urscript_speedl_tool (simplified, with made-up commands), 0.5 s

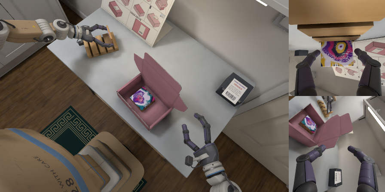R 189 607 120, -27 24 93, 34 -88 33, 59, tips 0 -38 146, 0 38 147. L -163 765 608, 80 53 29, -34 0 94, 94, tips 0 57 147, 0 -54 148. Base. Camera 1670, 4 94 34, 100 -4 0

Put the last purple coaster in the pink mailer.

right: speedl(in_tool([0.001, 0.000, 0.000, 0.00, 0.00, 0.00]), a=5)
right: rq_move(134)
right: set_thumb([0.000, 0.000, 0.000])
right: set_index([0.000, 0.000, 0.000])
left: speedl(in_tool([0.003, 0.000, 0.013, 0.00, 0.00, 0.00]), a=5)
left: rq_move(49)
left: set_thumb([0.000, -0.007, 0.000])
left: set_index([0.000, 0.007, 0.000])
set_base([0.000, 0.000, 0.000])
